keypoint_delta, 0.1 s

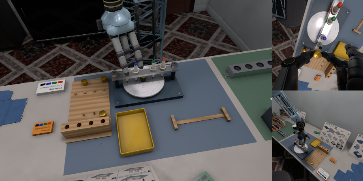R -81 427 547, 2 100 -4, 48 -4 -88, 22, tips 0 -24 175, 30 96 176, 0 21 178, -30 102 173. Base. Camera 620, -4 77 64, 100 6 0

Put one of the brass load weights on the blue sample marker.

R529491493509499488495500513t500510496i500499501m500485495r500497502 B500500500
